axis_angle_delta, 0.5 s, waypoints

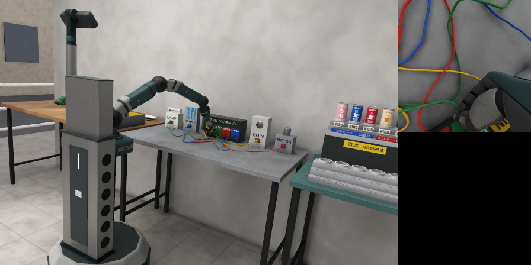R 712 -310 848, 43 -68 -59, 2 66 -75, 0, tips 17 38 123, 16 55 125, 7 45 63. Base. Camera -1110 -1186 1293, 86 47 -22, 50 -86 9

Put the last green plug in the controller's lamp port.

position: -0.4 0.0 0.0; rotation: -0.46 -0.89 0.02 0.8; thumb: 0.0 1.4 -0.5; index: 0.3 -1.5 -0.7; middle: 0.0 0.0 0.0
base: 0.0 0.0 0.1
